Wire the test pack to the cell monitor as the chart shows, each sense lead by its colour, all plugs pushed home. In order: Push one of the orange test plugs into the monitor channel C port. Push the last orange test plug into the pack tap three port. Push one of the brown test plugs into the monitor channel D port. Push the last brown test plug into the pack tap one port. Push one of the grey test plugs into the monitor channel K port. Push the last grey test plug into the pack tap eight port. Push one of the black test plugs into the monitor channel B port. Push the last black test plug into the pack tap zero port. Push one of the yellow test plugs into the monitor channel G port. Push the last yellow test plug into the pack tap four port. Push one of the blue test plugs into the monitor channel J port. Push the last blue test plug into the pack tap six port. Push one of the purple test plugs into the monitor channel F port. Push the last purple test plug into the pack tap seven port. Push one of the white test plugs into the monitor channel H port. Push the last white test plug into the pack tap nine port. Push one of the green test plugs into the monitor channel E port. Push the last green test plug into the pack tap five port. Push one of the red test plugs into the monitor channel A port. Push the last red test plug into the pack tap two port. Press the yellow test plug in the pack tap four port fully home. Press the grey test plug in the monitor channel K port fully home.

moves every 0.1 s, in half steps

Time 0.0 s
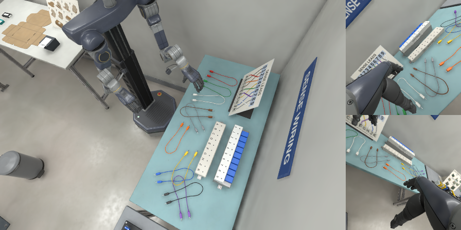C564 R413744389500600500578500437096t515488623i521606624m504606625r487607622l472604602e362757433 L503744414500600500422500563096t515512623i521394624m504394625r487393622l472396602e463745485

R498498504 L499498502
Lm500502500
R499500502 Li498500500m500519499r500511501l500502501
L498500504i496500500m500544485r500542494l502524507
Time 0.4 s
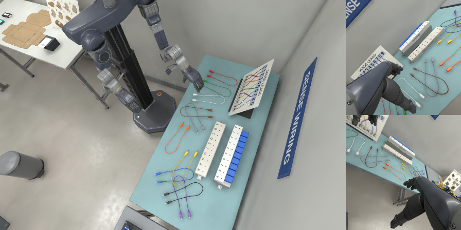C564 R412744389500600500578500437096t515488623i521606624m504606625r487607622l472604602e361757433 L502744414500600500422500563096t515512623i520394624m504408625r487402622l472398604e463745485

Li495500500m501554462r502563467l506554496
Lm502539457r503549448l507560468
Li498500500m502516471l505536455
Lm501503489l501509466
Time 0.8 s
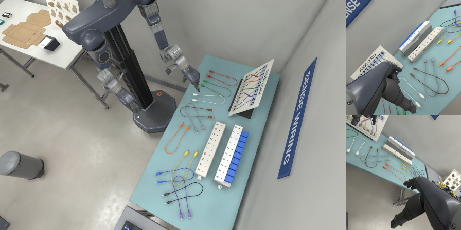C564 R412744389500600500578500437096t515488623i521606624m504606625r487607622l472604602e361757433 L502744415500600500422500563071t515512623i516395624m506456580r490461572l479463569e463745485

Lm500501494l500499485
Lm500500495r500499495
Ll500500497 B501498501
B504493502
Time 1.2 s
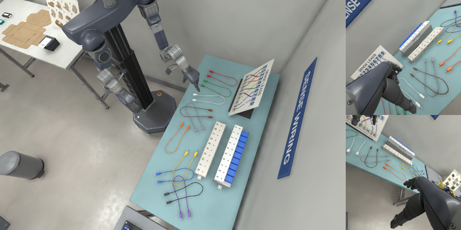C564 R413744389500600500578500437096t515488623i521606624m504606625r487607622l472604602e361757433 L503744414500600500422500563072t515512623i515394624m506456574r490460566l478461560e463745485

B508486504
B512479506
B515472508
B519465510
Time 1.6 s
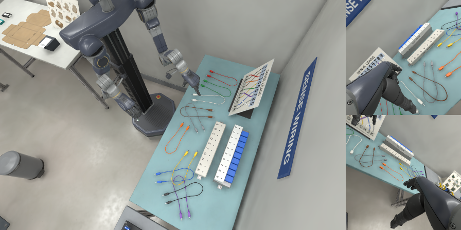C564 R413744378500600500579500439096t515488623i521606624m504606625r487607622l472604602e361757423 L502744405500600500421500561072t515512623i515394624m506456574r490460566l478461559e462745476

B522460511
B525455513
B528451514
B530447515
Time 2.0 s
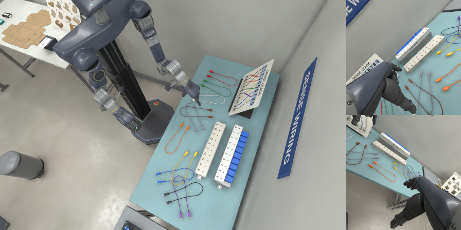C564 R413744358500600500581500442096t515488623i521606624m504606625r487607622l472604602e360757399 L502744389500600500419500559072t515512623i515394624m506456574r490460566l478461559e459745457

B532443516
B533441517
B534440518
B535439518
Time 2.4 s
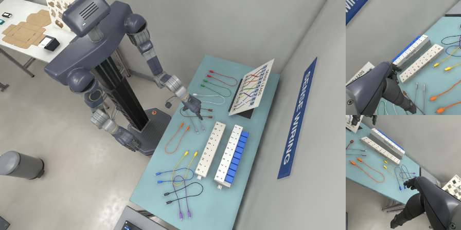C564 R416744326500600500584500446096t515488623i521606624m504606625r487607622l472604602e360757369 L502744362500600500416500554072t515512623i515394624m506456574r490460566l478461559e456745431

B535438518
B534439517
B533441517
B531444516
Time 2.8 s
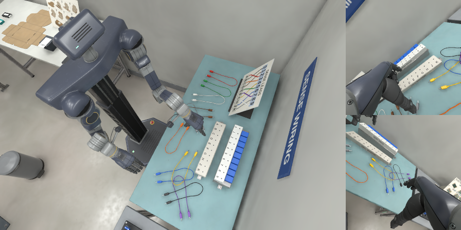C564 R420744301500600500587500450096t515488623i521606624m504606625r487607622l472604602e362757337 L504744341500600500413500550072t515512623i515394624m506456574r490460566l478461559e454745404

B529448515
B528451514
B525456513
B522461512
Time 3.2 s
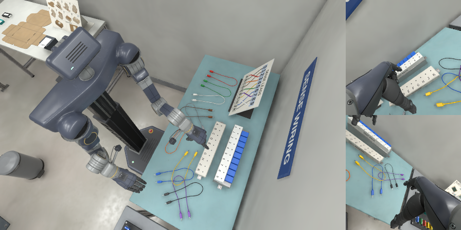C564 R424744278500600500589500454096t515488623i521606624m504606625r487607622l472604602e365757311 L507744321500600500411500546072t515512623i515394624m506456574r490460566l478461559e454746383

B518467510
B515473508
B511480506
B508486504
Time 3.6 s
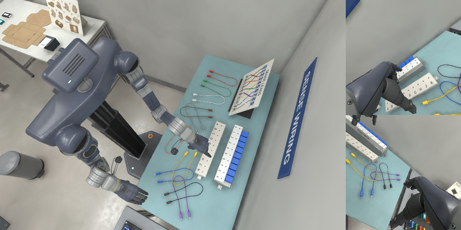C564 R427744264500600500590500457096t515488623i521606624m504606625r487607622l472604602e367757297 L509744310500600500410500544072t515512623i515394624m506456574r490460566l478461559e454746370

L500498506 B504493501
hold
hold
hold
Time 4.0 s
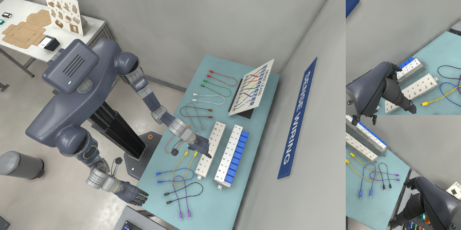C564 R427744264500600500590500457096t515488623i521606624m504606625r487607622l472604602e367757295 L509744309500600500410500543072t515512623i515394624m506456574r490460566l478461559e455746368

hold
hold
L500498500501506503500t500495501i500505501
L499496502502514505500t500488502i500511502
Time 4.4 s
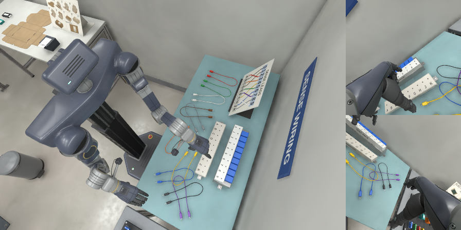C564 R427744263500600500590500457096t515488623i521606624m504606625r487607622l472604602e367757295 L509744309499600501411498546067t515509624i515398625m506456574r490460566l478461559e455745368

L500496506503524508500t500487501i500513501
L499496508505532509500t500488500i500513500
L499498508506534511500t500490500i500511500
L496502509506536511500t500489500i500512500
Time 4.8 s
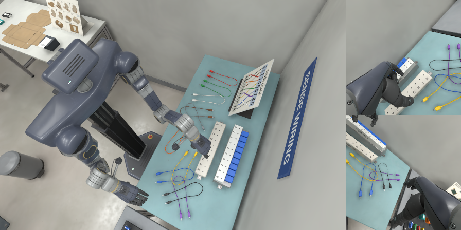C564 R427744263500600500590500457096t515488623i521606624m504606625r487607622l472604602e367757295 L509743310492599507425490566043t515493625i515415625m506456574r490460566l478461559e458743368

L495504511504536510500t500488500i500512500
L493506512506534511500t500490500i500512500
L494506515506534511500t500491500i500511500
L493508517506534511500t500491500i500505500
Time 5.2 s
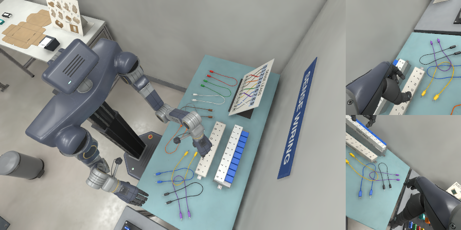C564 R427744263500600500590500457096t515488623i521606624m504606625r487607622l472604602e367757295 L507745313487598514446481582022t515480625i515430626m506456574r490460566l478461559e462741368

L491512518505534513500t500501500
L491514518505536513500t501491498i501512497m500500499r500500499l501499499
L490514520504536510500t500497500i500502500m500500501r499500500l501500500
L489516521504534510500t501489498i501508498m500500499r500500499
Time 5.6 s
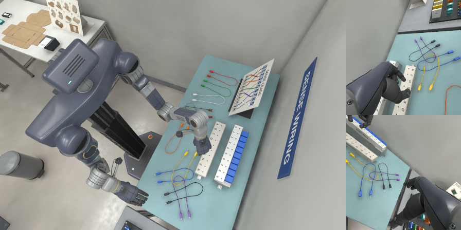C564 R427744263500600500590500457096t515488623i521606624m504606625r487607622l472604602e367757295 L506748316483596521469474591012t516474624i516437624m506456574r490460566l479461559e465740369

L486518523506534511500t501479494i502518494m500500497r500500497l500500498
L486518523506534511500t499501501i499497501m500500501r500500501l500500501
L486520523506534511500t499508502m500500502l500500501
L488522525506534511500r500500502e518496518
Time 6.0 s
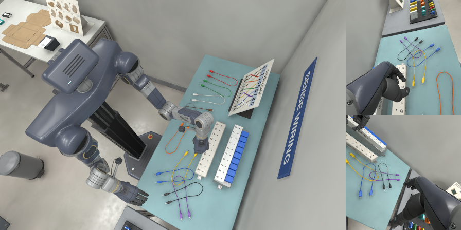C564 R427744263500600500590500457096t515488623i521606624m504606625r487607622l472604602e367757295 L503752321482594531496468595007t515469624i516437625m506456574r490460566l479461559e467740371

L486522524506534511500e532494539
L485522526506534511500i500498500e539490548
L486524529506534511500e535488547
L486526529506534511500e531488541
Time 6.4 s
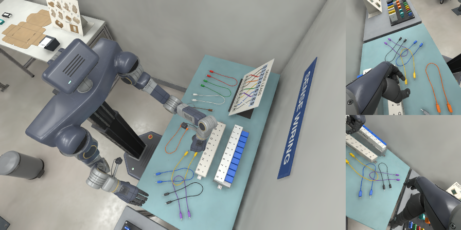C564 R427744263500600500590500457096t515488623i521606624m504606625r487607622l472604602e368757295 L500757327484590540524464590014t515473624i515433625m506456575r490460566l479461560e474738380

L484526528505534513500e529486536
L482524527505534513500e526486530
L483524525504534510500e524484527
L482526527504534510500e521484524
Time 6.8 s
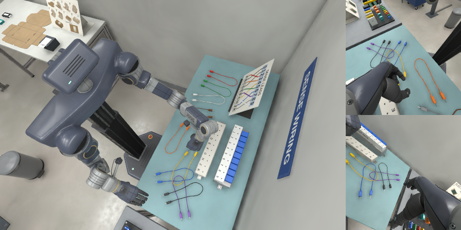C564 R427744263500600500590500457096t515488623i521606624m504606625r487607622l472604602e367757294 L497764333489587549552463577014t515473624i515433625m506456575r490460566l479461560e480735387

L484524528506534511500e520482519
L484526528506534511500e520482515
L484526528506534511500e517482511
L482526527506536511500e516482509
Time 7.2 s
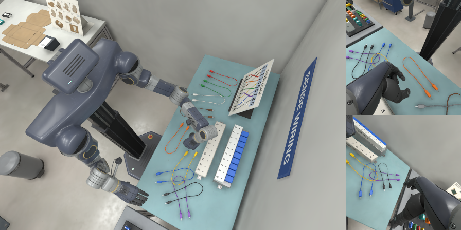C564 R427744263500600500590500457096t515488623i521606624m504606625r487607622l472604602e367757295 L494769339495584554571465561014t515473624i515433625m506456575r490460566l479461560e484731391

L483524525505534513500e515482506
L485524526505534513500e514482502
L485524526506534511500e513482499
L485524526506534511500e512484498
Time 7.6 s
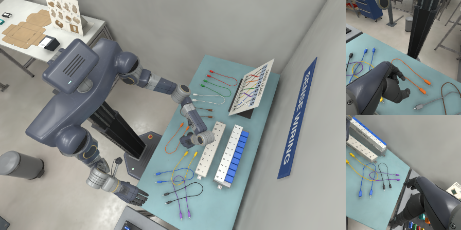C564 R427744263500600500590500457096t515488623i521606624m504606625r487607622l472604602e367757295 L491775345503580559589470535014t515473624i515433625m506456575r490460566l479461560e487728392

L486524524504534510500e509486493
L486524523504536510500e508486490
L486522523506534511500e507486488
L488522523506534511500e507488488
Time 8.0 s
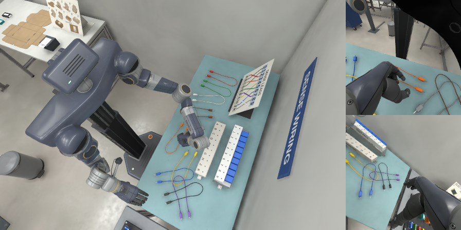C564 R427744263500600500590500457096t515488623i521606624m504606625r487607622l472604602e368757295 L489780350513578561597477509014t515473624i515433625m506456575r490460566l479461560e488725390

L489522521506534511500e506490485
L490520520506534511500e502492484
L490520520506534511500e501492481
L491520518506534511500e501490481
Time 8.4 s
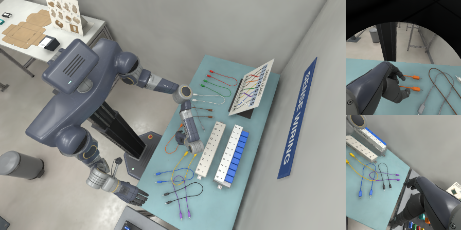C564 R427744263500600500590500457096t515488623i521606624m504606625r487607622l472604602e367757295 L487785355522577560597486482014t515473624i515433625m506456575r490460566l479461560e489723387

L491518516506536511500e505484478
L494516515504536510500e508476475
L497516514504534510500e508472471
L497516512506532511500e505472466
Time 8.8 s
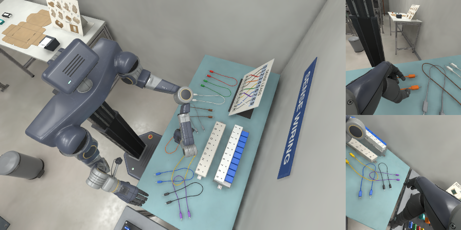C564 R427744263500600500590500457096t515488623i521606624m504606625r487607622l472604602e368757295 L487789357531577556591494459014t515473624i515433625m506456575r490460566l479461560e490718382

L498512510505526509500e504476469
L499506508504520506500e503480477
L498502506e501488487
hold
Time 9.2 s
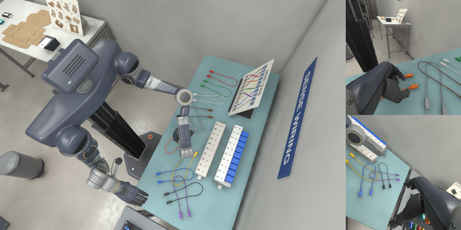C564 R427744263500600500590500457096t515488623i521606624m504606625r487607622l472604602e367757295 L487791358535576554584500445014t515473624i515433625m506456575r490460566l479461560e491714377

hold
hold
hold
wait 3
L505502513e505490504
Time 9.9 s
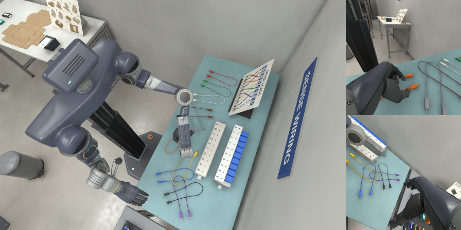C564 R427744263500600500590500457096t515488623i521606624m504606625r487607622l472604602e367757295 L487791358535576554584500446014t515473624i515433625m506456575r490460566l479461560e491714377

L514506525500502500500e510484506
L518512529e508490512
L518518529e503502514
L513528521e496512505
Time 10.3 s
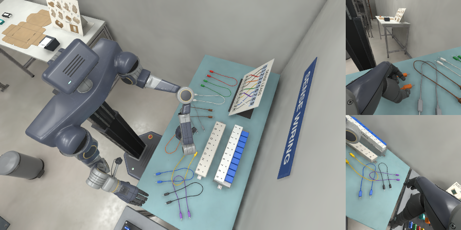C564 R427744263500600500590500457096t515488623i521606624m504606625r487607622l472604602e367757295 L491794364535576554584500445014t515473624i515433625m506456575r490460566l479461560e493713379

L506536511e490518494
L500530504
L499516502
L497506501
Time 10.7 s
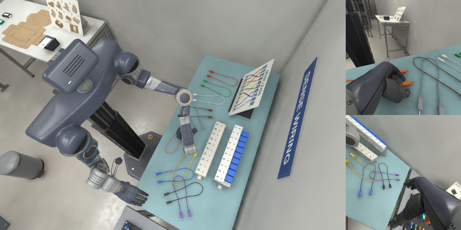C564 R427744263500600500590500457096t515488623i521606624m504606625r487607622l472604602e367757295 L492799365536576554584500445014t516473624i515433625m506456575r490460566l479461560e491716378

hold
Lt499496500i500504500
hold
Lt499495500i500505500
Lt499496500i500505500
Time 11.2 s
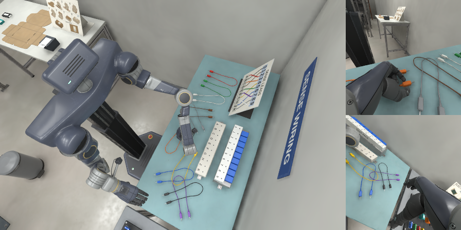C564 R427744263500600500590500457096t515488623i521606624m504606625r487607622l472604602e367757295 L492800365536576554583500445009t516470624i516436626m506456574r490460566l479461560e491716378

Lt499496500i500505500
Lt499496500i500506500
Lt499496500i501506500
L499502502i500503500
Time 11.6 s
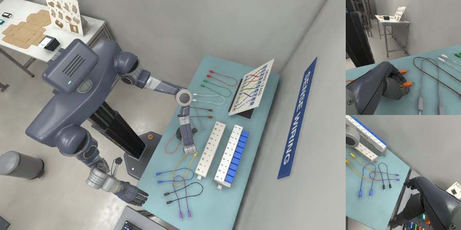C564 R427744263500600500590500457096t515488623i521606624m504606625r487607622l472604602e367757295 L491799365536576554583500445003t516467625i516441626m506456575r490460566l479461560e491716378

Lt499492497i501509496m500500499r500500499l500500499
Lt501484494i503517493m500500497r500500497l501500497
Lt501477491i504523490
L499500502499500502500i504521491m500500497r500500497l501499497
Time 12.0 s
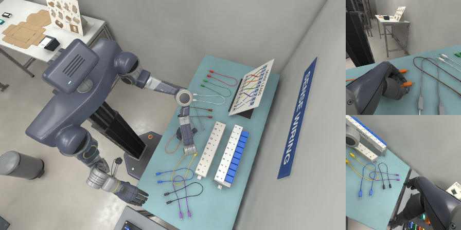C564 R427744263500600500590500457096t515488623i521606624m504606625r487607622l472604602e367757295 L492800365536576554583500445001t517465624i517443625m506456572r490460564l479461557e491716378

L498500504i503522490m500500497r500500497l501500497
Lm500500497r500500497l500500498
Lm500500497r500500497l500500498
L499500502498500499500
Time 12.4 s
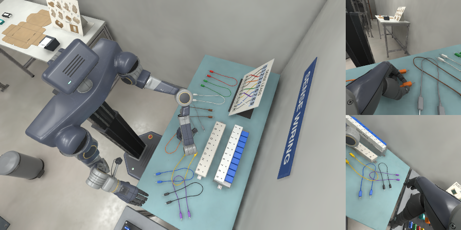C564 R427744263500600500590500457096t515488623i521606624m504606625r487607622l472604602e367757295 L492800365535577554583500445001t516465624i516443625m506456569r490460561l479461554e491716378

L499490502492496499500m500500497r500499497l500499498
L501478503485492500500
L507468503478486500500t501484494i503515494m500500497l500499498
L512462503472482499500t501490497i502509497m500500497r500499498
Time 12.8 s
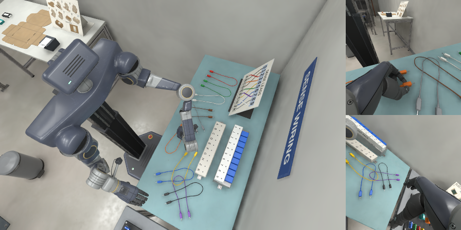C564 R427744263500600500590500457096t515488623i521606624m504606625r487607622l472604602e367757295 L492796364533582547587494450001t516465624i516443625m507456565r490459557l479460552e494712386

L516462502468482498500l500499499
L520464499468482498500m500499498r499499499e517466570
L525466497470480499500r499498500
L529470497470480499500
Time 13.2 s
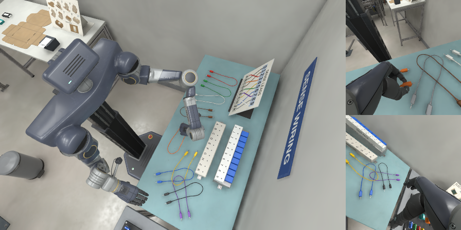C564 R427744263500600500590500457096t515488623i521606624m504606625r487607622l472604602e367757294 L497788363528591532592484466002t516465624i517442626m507455563r490458556l478459551e498705401

L532472496470482499500
L534474497470482499500
L536474495468482498500
L538476492468482498500
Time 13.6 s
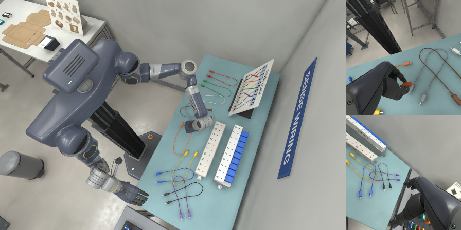C564 R427744263500600500590500457096t515488623i521606624m504606625r487607622l472604602e367757294 L505783361525596513596477484002t516465624i517442626m507455562r490457556l478459551e498703415

L540478493470482499500e489498543
L540480493470482499500e488500540
L542482491468482498500e487504536
L542484491468482498500
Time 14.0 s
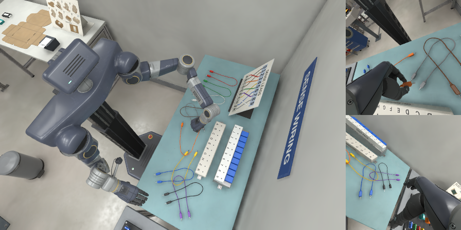C564 R427744263500600500590500457096t515488623i521606624m504606625r487607622l472604602e367757295 L514778358526597495597475503002t516465624i517442626m507455562r490457556l478459551e495703424

L541484491468482498500t502490497r500500499
L539486490468482498500
L540490493471480497500
L538492492470480499500
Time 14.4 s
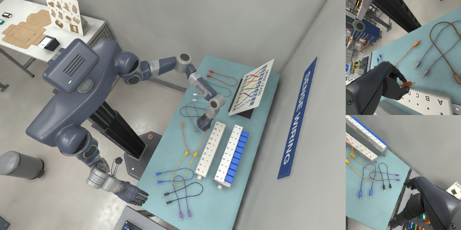C564 R427744263500600500590500457096t515488623i521606624m504606625r487607622l472604602e367757295 L524776356529593476594476523002t516465624i517442626m507455562r490457556l478459551e491708430

L536494491468482498500
L533498492469482496500
L531502493469482496500e479530513
L527504492468482498500
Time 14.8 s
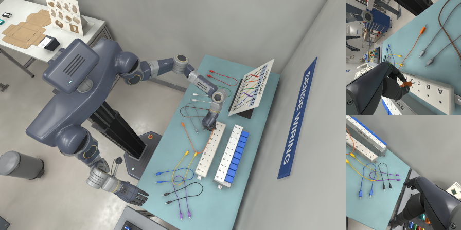C564 R427744263500600500590500457096t515488623i521606624m504606625r487607622l472604602e367757294 L532775353534585460590483541002t516465624i517442626m507455562r490457556l478459551e486714434

L525508493470482499500
L520514493470482499500
L516520493468480498500
R497500501 L512524496471480497500
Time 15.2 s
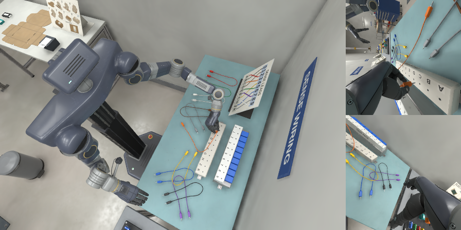C564 R427744263500600500590500457096t515488623i521606624m504606625r487607622l472604602e367757294 L537778351541574447583494556002t516465624i517442626m507455562r490457556l478459551e479724435

L505522498477486497500
L501518498484490498500
L499510497
hold
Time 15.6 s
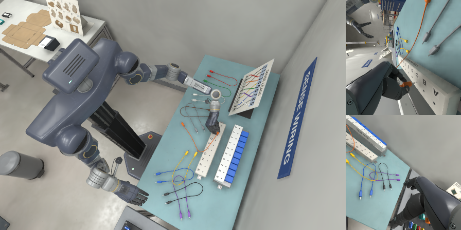C564 R427744264500600500590500457096t515488623i521606624m504606625r487607622l472604602e367757294 L539782350547566442578500563002t516465624i517442626m507455562r490457556l478459551e474731434

hold
Lt503490497
L497498501
hold
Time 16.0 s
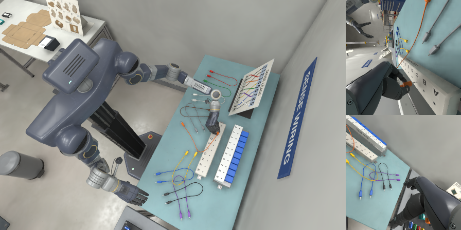C564 R427744263500600500590500457096t515488623i521606624m504606625r487607622l472604602e367757294 L539782350547566442578500563002t518466624i517442626m507455562r490457556l478459551e474731434

L498498499498500499500
L496496498
hold
hold
